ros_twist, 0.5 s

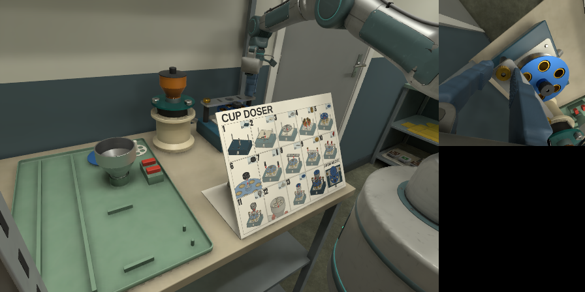R 758 -111 160, -6 9 -99, -61 78 11, 36. Base. Camera -3 557 483, 70 -50 -50, -54 -84 8

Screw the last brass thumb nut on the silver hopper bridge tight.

twist: {linear: {x: -0.008, y: -0.031, z: 0.001}, angular: {x: 0.01, y: 0.00, z: 2.16}}
gripper: {position: 0.036}
cmd_vel: {linear: {x: 0.000, y: 0.000}, angular: {z: 0.000}}
